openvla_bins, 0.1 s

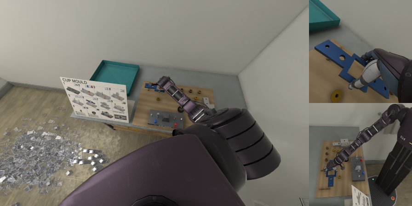R 43 -125 800, -9 45 89, 16 -87 46, 73, tips 12 -3 105, 18 83 106, 4 83 105, -10 83 102, -23 80 89. Base. Head -28 62. Camera 749, 0 -47 -88

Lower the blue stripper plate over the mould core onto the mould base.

131 142 115 128 128 128 183 128 128 128 128 128 128 128 128 128 128 128 128 128 128 128 128 128 128 128 128
